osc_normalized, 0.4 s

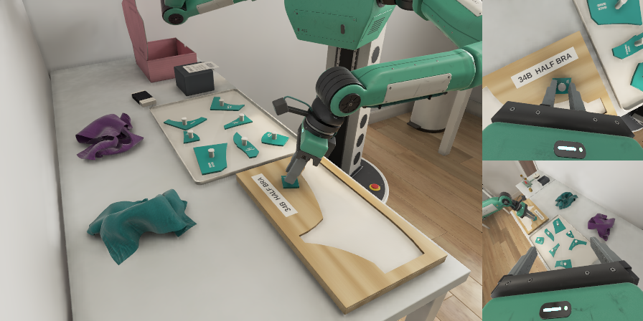R 502 -207 382, 60 49 -64, 59 -81 -7, 110. L 699 275 48, 20 -32 -93, -85 -53 0, 25. Base. Camera 1219 616 501, -60 -57 -56, -67 74 -3

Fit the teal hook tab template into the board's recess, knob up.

[0.000, 0.000, 0.000, 0.000, 0.000, 0.000, -1.00, 0.000, -0.004, -0.025, 0.002, 0.006, 0.000, 0.55, 0.000, 0.000, 0.000]
